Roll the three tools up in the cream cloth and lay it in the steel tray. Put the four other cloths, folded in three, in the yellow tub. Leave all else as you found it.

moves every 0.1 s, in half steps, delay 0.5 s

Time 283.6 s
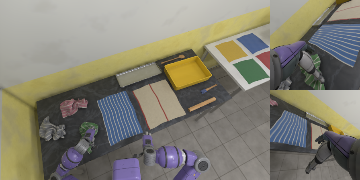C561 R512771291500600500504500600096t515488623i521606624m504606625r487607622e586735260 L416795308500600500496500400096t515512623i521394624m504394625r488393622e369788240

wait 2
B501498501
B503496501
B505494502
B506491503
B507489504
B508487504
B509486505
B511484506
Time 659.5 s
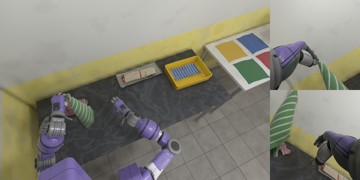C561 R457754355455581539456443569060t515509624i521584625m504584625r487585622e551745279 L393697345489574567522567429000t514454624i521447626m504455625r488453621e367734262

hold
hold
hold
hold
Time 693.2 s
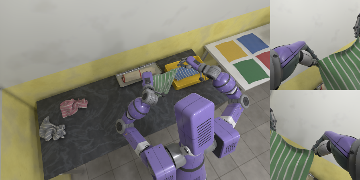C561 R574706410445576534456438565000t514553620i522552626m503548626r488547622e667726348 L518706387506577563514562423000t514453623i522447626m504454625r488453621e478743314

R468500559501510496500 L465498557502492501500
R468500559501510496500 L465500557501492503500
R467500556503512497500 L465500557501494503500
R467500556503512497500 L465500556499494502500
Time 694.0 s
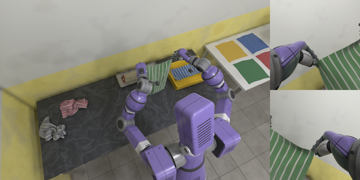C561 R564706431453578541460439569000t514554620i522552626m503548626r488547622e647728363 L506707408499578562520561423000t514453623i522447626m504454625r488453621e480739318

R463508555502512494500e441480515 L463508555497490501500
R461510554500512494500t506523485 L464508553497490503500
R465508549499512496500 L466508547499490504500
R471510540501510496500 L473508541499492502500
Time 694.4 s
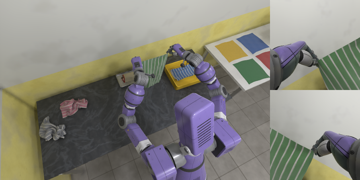C561 R557707444458579546463439571000t513554620i522551626m503548626r488547622e634726368 L498707420495579561523561424000t514453623i522447626m504454625r488453621e483734322

R478508531t502495503i499498499m501501499r500504500 L478508532499494502500
R486504521501506498500 L486504522499496502500
R494502511t502497501i499496498m501500498
R499500504t502502499i498491497m501497498 L499498502
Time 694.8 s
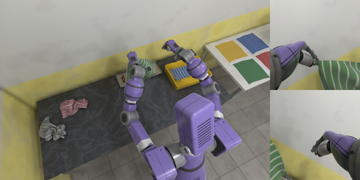C561 R550708456466580549467441574000t514555620i522549625m503548626r488547622e621722371 L490709431489580558528559424000t514453623i522447626m504454625r488453621e488727325

R500500500502500501500t502502498i499491497
R500500500t501498499i499494498m500497499
Rt499491502i500499500m500500499
Rt499491502m500501500
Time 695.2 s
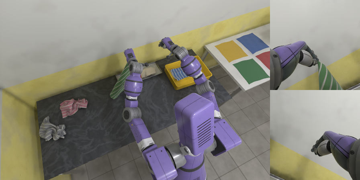C561 R546710462470581550469442575000t514554621i522552626m503550626r488550622e614720371 L486710438486581557530558425000t514453623i522447626m504454625r488453621e491724327

Rt499493502m500501500
Ri500499500
Rt498493501
Ri501500500
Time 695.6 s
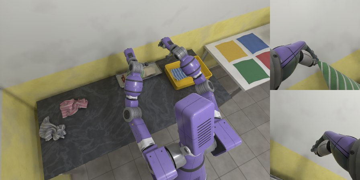C561 R546710462470581551470441575000t514553620i523550626m503549625r488551622e614720371 L486710438486581557530559425000t514453623i522447626m504454625r488453621e491724327

Rt498493501m500501501
Rt497493501
Ri501502500
hold
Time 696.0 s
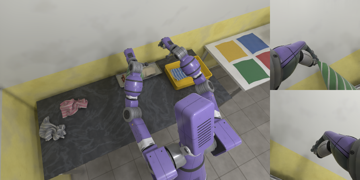C561 R546710462470581551470441575000t514552619i524551626m503549625r488551622e614720371 L486710438486581557530559425000t514453623i522447626m504454625r488453621e491724327

Ri501503501
Rt496494501i502504501
hold
hold
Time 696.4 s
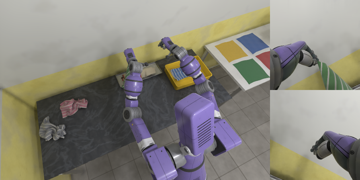C561 R546710462470581551470441575000t514549618i524549625m503548625r488551622e614720371 L486710438486581557530559425000t514453623i522447626m504454625r488453621e491724327

hold
hold
hold
hold
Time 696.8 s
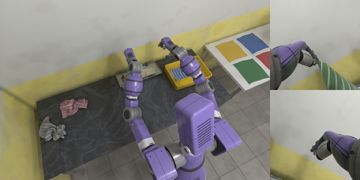C561 R546710462470581551470441575000t514549618i525549625m503547624r488551622e614720371 L486710438486581557530559425000t514453623i522447626m504454625r488453621e491724327

hold
hold
hold
hold
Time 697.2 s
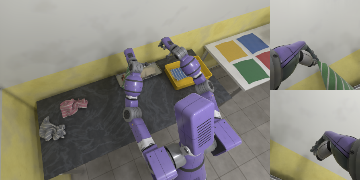C561 R546710462470581551470441575000t514548617i525548625m503547624r488551622e614720371 L486710438486581557530559425000t514453623i522447626m504454625r488453621e491724327

hold
hold
hold
hold
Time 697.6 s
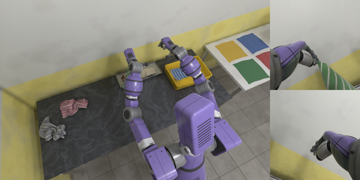C561 R546710462470581551470441575000t514548617i525548625m503547624r488551622e614720371 L486710438486581557530559425000t514453623i522447626m504454625r488453621e491724327

Ri501505502
hold
hold
hold
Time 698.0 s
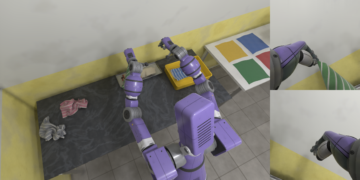C561 R546710462470581551470441575000t514548617i525548625m503547624r488551622e614720371 L486710438486581557530559425000t514453623i522447626m504454625r488453621e491724327

hold
hold
Ri500499500m500502501
hold
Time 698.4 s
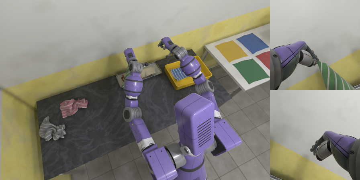C561 R546710462470581551470441575000t515548617i525552626m503547624r488551622e614720371 L486710438486581557530559425000t514453623i522447626m504454625r488453621e491724327

hold
hold
Rt495496502
Ri499499500
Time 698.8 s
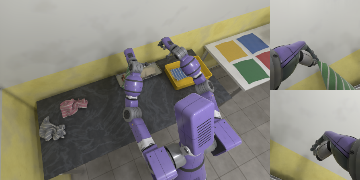C561 R546710462470581551470441575000t515547618i526553627m503547624r488551622e614720371 L486710438486581557530559425000t514453623i522447626m504454625r488453621e491724327

hold
hold
Rm500502500
hold
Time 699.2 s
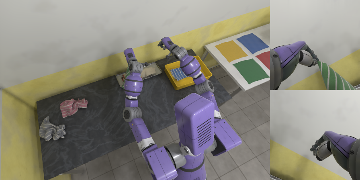C561 R546710462470581551470441575000t515547618i526552626m504547624r488551622e614720371 L486710438486581557530559425000t514453623i522447626m504454625r488453621e491724327

Ri499498499
hold
hold
Ri500499500
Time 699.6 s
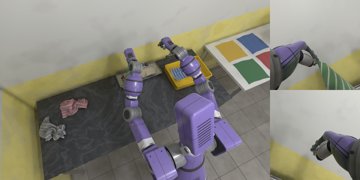C561 R546710462470581551470441575000t515547618i525552626m504547624r488551622e614720371 L486710438486581557530559425000t514453623i522447626m504454625r488453621e491724327

Rt495485503i500501501m500503502
Rt495486503
Ri500504500m500509501r500507500
R506504494498498499500t499490501i500511501m500512500r500510500 L503492492500504500500
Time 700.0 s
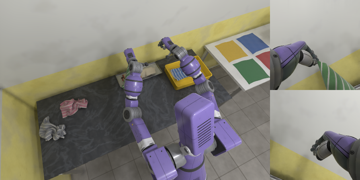C561 R546710462470581551470441575000t515547618i525552626m504548624r488551622e614720371 L486710438486581557530559425000t514453623i522447626m504454625r488453621e491724327

R515508488497494501500t501488501i499518501m500512499r500515500 L508484484502508501500
R525514483495490502500t502489501m500514500r500509499 L512474472504514501500e471506485
R530520477494488504500t502493501i499511499r500510500 L517466466504520501500
R535522472494486504500t502497502i499505499 L519460460504524501500
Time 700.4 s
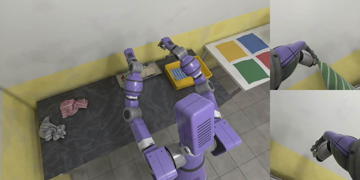C561 R546710462470581551470441575000t511536621i524552626m504550626r488551622e614720371 L486710438486581557530559425000t514453623i522447626m504454625r488453621e491724327

R535524472492484504500t502500501i499502499 L521462459504526501500
R535526472492484504500t501501501 L520466456504526501500
R532528471492484504500i499500499 L519472458504528501500
R528528470492484504500t501500501 L519480460504528501500
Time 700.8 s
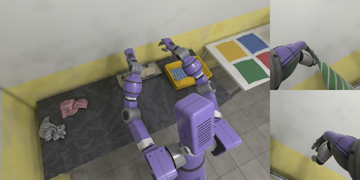C561 R549712459466581547466443575028t512524622i523568627m504567625r488566621e621723370 L488706433490579560523560424000t514453623i522447626m504454625r488453621e486725325

R526528469490484503500 L518486462504528501500
R523530470492486504500t501500500 L518494462502528501500
R521530471493486502500t501501500e538510484 L519498464502526501500
R522534469493486502500 L517500464502526501500
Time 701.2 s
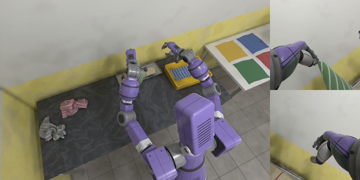C561 R556718452459582540460445573033t513522623i522571626m504570625r488571622e632728368 L493698425500578563508563423000t514453623i522447626m504454625r488453621e480726321

R519530471493488502500 L518500466502528501500
R519536471491488501500 L518502466500528500500
R517534470493486502500 L518500466502528501500
R519534471493488502500 L518500468502528501500
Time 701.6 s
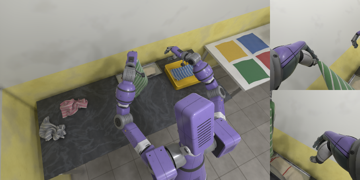C561 R561724445454583531453448571033t514523624i521570626m504570625r488571622e641732364 L497696416512576564492565424000t514453623i522447626m504454625r488453621e475729317

R519536471493488502500 L518500468502528501500
R516534472493488502500 L517500470500528500500
R516538472493486502500 L517500470500528500500
R516536474493486502500 L518500473502528501500
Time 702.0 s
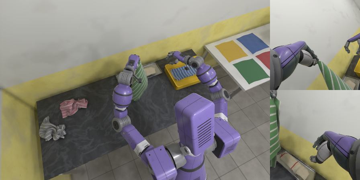C561 R565731439450584522447451569032t515523624i521570626m504570625r488571622e647735361 L502696409524575561477566428000t514453623i522447626m504454625r488453621e473731314

R516536474493488502500 L518500473502526501500
R514536473493488502500 L518500474502526501500
R511534474493488502500 L516500474500528500500
R511534476493488502500 L515502476500528500500
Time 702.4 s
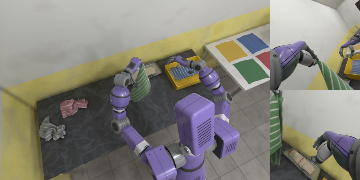C561 R569738432447584513442453566032t515523624i521570626m504570625r488571622e653738357 L506696402536575556463566435000t514452623i522447626m504454625r488453621e472732313

R511534476493488502500 L514500478500528500500
R511534476491488501500 L514502478500528500500
R508532477492488499500 L514502478500526500500
R506532479494490500500 L514504479500526500500
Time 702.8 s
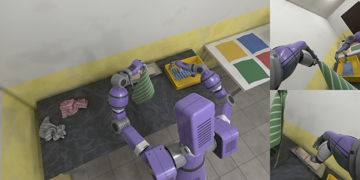C561 R572746426445584505437455563032t515523624i521570626m504570625r488571622e656741353 L510696396546574550450567445000t514453623i522447626m504454625r488453621e473733314

R504532478494490500500 L513504481500528500500
R504534476492490499500 L513506481500528500500
R504532478492490499500 L512506483500526500500
R502528482493490502500 L512506485499524502500
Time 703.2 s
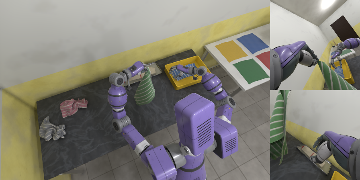C561 R574753420444583495432458560032t515523624i521570626m504570625r488571622e658744351 L513696390555574539440567457000t514453623i522447626m504454625r488453621e474732316

R502526484496490501500 L511504487499522502500
R500520487496492501500e503502499 L508504490500516500500
R501512492e502498501 L505504493500512500500
R501506496498498499500
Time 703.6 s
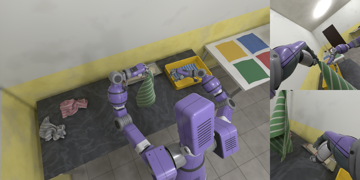C561 R575760415445583487427461556032t515523624i521570626m504570625r488571622e658747349 L516697385561574528433568469000t514453623i522447626m504454625r488453621e477730318

L501498498
hold
hold
R500500500
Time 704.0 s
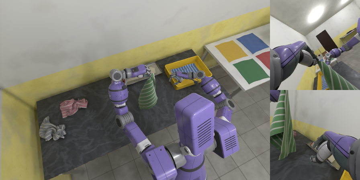C561 R575765412446582481424462553032t515523624i521570626m504570625r488571622e659748348 L518698383565574519429567479000t514452623i522447626m504454625r488453621e479729320

hold
hold
hold
hold
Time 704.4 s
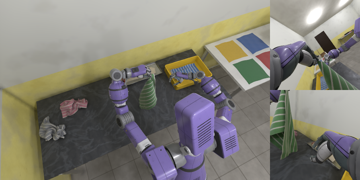C561 R575765411446582480424463553032t515523624i521570626m504570625r488571622e658748348 L518698382565574518429567480000t514452623i522447626m504454625r488453621e479729320

hold
hold
hold
hold
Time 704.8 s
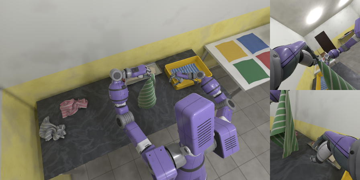C561 R575765411446582480424463553032t515523624i521570626m504570625r488571622e658748348 L518698382565574518429567480000t514452623i522447626m504454625r488453621e479728320

hold
hold
hold
hold
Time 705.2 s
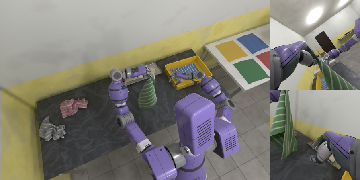C561 R575765411446582480424463553032t515523624i521570626m504570625r488571622e658748348 L518698382565574518429567480000t514452623i522447626m504454625r488453621e479728320

hold
hold
hold
hold
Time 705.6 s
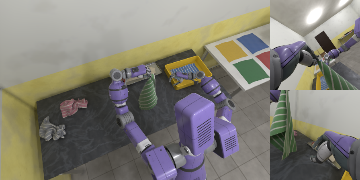C561 R575765411446582480424463553032t515523624i521570626m504570625r488571622e658748348 L518698382565574518429567480000t514452623i522447626m504454625r488453621e479728320

L500506500
L501514498
L501522498
L503526499500502500500
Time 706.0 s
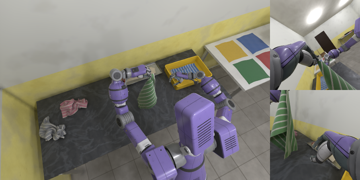C561 R575765411446582480424463553032t515523624i521570626m504570625r488571622e658748348 L518698382565574518429567480000t514452623i522447626m504454625r488453621e479728320

L504530499
L506534500
L510532501
L513530505
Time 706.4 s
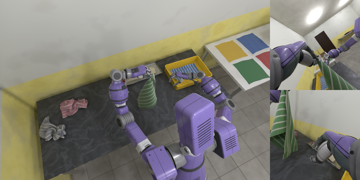C561 R575765411446582480424463553032t515523624i521570626m504570625r488571622e658748348 L519700382565574518429567480000t514452623i522447626m504454625r488453621e479731319

L521524507
L526514509
R500500500 L528510510
L524508509
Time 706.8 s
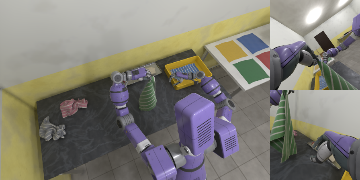C561 R575765411446582480424463553032t515523624i521570626m504570625r488571622e658748348 L520707382565574518428567481000t514452623i522447626m504454625r488453621e479736318

L519504507
L513500507
hold
L502500501
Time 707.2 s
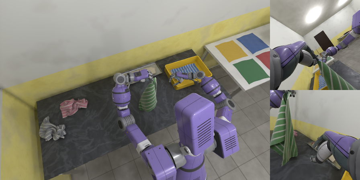C561 R575765411446582480424463553032t515523624i521570626m504570625r488571622e658748348 L524711384565574518428567481000t514452623i522447626m504454625r488453621e482739319

hold
hold
hold
hold
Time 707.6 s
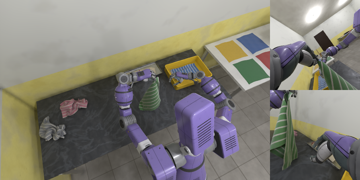C561 R575765411446582480424463553032t515523624i521570626m504570625r488571622e658748348 L528712385565574517428567481000t514452623i522447626m504454625r488453621e483739320

hold
hold
hold
hold
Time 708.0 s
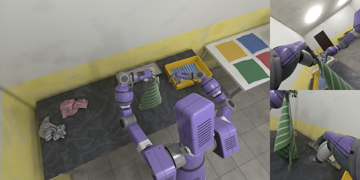C561 R575765411446582480424463553032t515523624i521570626m504570625r488571622e658748348 L528712385565574518428567481000t514452623i522447626m504454625r488453621e483739320

hold
hold
hold
hold
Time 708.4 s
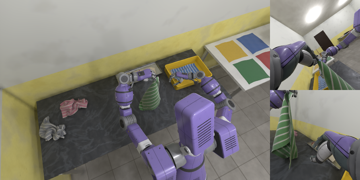C561 R575765411446582480424463553032t515523624i521570626m504570625r488571622e658748348 L528712385565574517428567481000t514452623i522447626m504454625r488453621e483739320

hold
hold
hold
hold
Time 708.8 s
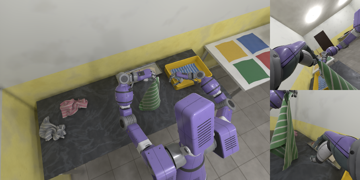C561 R575765411446582480424463553032t515523624i521570626m504570625r488571622e658748348 L528712385565574518428567481000t514452623i522447626m504454625r488453621e483739320

hold
hold
hold
hold
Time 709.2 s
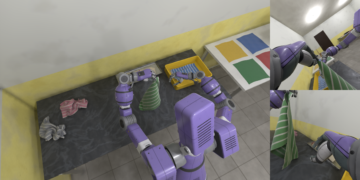C561 R575765411446582480424463553032t515523624i521570626m504570625r488571622e658748348 L528712385565574518428567481000t514452623i522447626m504454625r488453621e483739320

hold
hold
hold
hold
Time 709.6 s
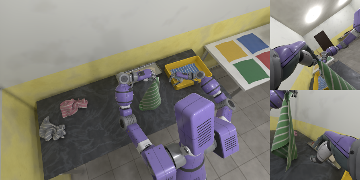C561 R575765411446582480424463553032t515523624i521570626m504570625r488571622e658748348 L528712385565574518428567481000t514452623i522447626m504454625r488453621e483739320

hold
hold
hold
hold
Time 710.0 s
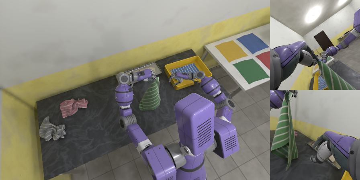C561 R575765411446582480424463553032t515523624i521570626m504570625r488571622e658748348 L528712385565574518428567481000t514452623i522447626m504454625r488453621e483739320

hold
hold
hold
hold
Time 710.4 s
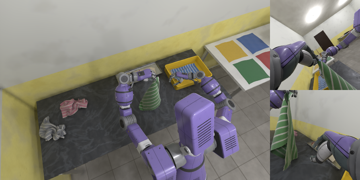C561 R575765411446582480424463553032t515523624i521570626m504570625r488571622e658748348 L528712385565574518428567481000t514452623i522447626m504454625r488453621e483739320

hold
hold
hold
hold
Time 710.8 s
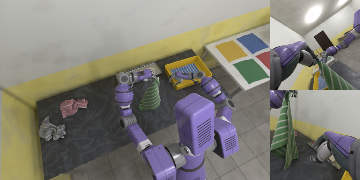C561 R575765411446582480424463553032t515523624i521570626m504570625r488571622e658748348 L528712385565574518428567481000t514452623i522447626m504454625r488453621e483739320

hold
hold
hold
hold
